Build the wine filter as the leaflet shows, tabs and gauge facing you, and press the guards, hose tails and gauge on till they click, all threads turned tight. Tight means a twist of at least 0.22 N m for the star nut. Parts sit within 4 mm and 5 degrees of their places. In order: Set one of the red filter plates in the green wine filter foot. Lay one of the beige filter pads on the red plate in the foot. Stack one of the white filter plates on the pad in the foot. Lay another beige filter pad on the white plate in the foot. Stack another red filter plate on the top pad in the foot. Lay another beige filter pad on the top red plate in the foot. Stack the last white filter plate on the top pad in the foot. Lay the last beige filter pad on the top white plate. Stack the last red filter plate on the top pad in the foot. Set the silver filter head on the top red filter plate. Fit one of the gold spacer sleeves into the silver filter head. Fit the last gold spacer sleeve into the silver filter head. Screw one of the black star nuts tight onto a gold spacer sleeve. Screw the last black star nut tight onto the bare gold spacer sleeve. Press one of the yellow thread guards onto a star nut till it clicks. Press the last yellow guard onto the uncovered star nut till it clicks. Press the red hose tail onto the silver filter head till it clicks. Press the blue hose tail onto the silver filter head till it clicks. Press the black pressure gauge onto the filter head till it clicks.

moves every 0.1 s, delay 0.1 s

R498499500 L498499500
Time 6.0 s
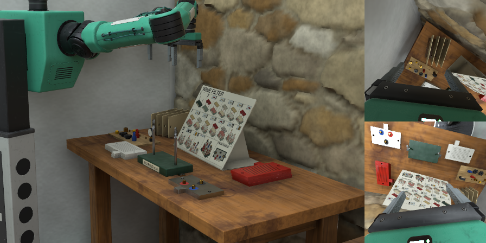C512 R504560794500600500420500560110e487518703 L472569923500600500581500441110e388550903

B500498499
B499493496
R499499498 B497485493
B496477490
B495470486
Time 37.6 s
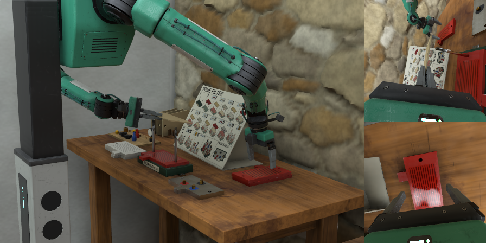C512 R575642737515599509552500415110e546550650 L480606765598518507483598490003e359569819

L496506498
L498506499
L499506499
L497504498
L495502497
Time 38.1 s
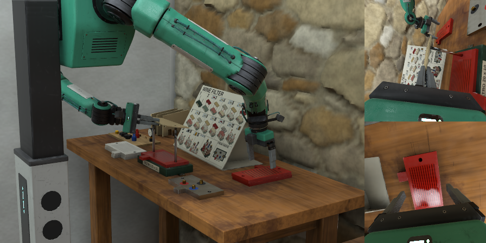C512 R575642737515599509552500415110e546550650 L478610764598516508485598489003e358570817

L496502497
L497503498
L498503499
L499503500
L500502500
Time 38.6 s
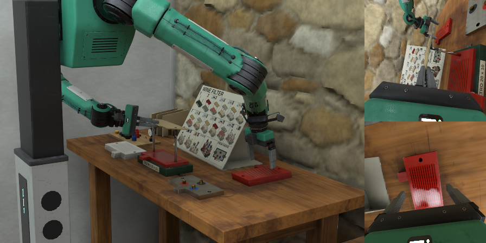C512 R575642737515599509552500415110e546550650 L478612764598516508485598490003e358570817

hold
hold
hold
L500505500
L500512500
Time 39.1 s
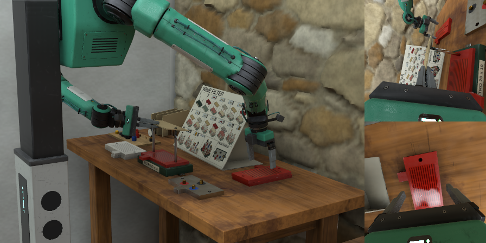C512 R575642737515599509552500415110e546550650 L478613764598516508484598489003e358571816

L501517500e508504499
L501518500
L501514500
L500510500
L500505500
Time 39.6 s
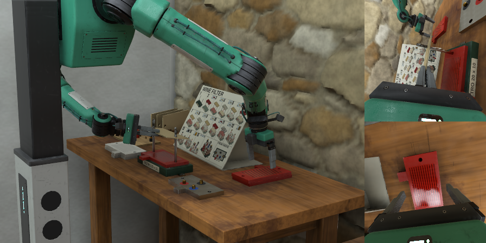C512 R575642737515599509552500415110e546550650 L478621764598516508485598489003e360573815

hold
hold
hold
L500505500
L500513500500500499500
L500525500501500499500
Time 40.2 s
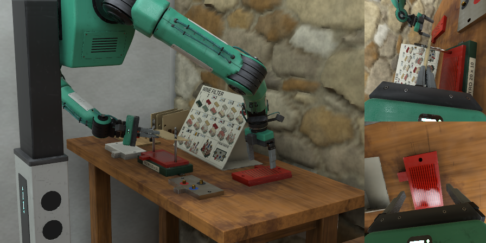C512 R575642737515599509552500415110e546550650 L478623764598516508484598489003e361573814

L500533499501500499500
L500533500
L500527500
L500518500
L500510500500500500510
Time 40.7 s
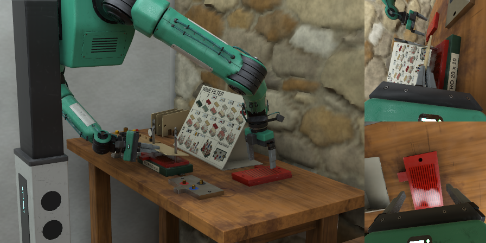C512 R575642737515599509552500415110e546550650 L478638764599515508486599490003e365578810

L499503500500500500507
L499500499
hold
hold
hold
L495499499
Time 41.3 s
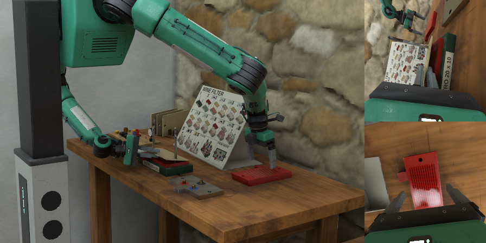C512 R575642737515599509552500415110e546550650 L478641764599515508486599490010e366579809

L490497499
L484492498
L481485498
L484471499
L491459500499500500500
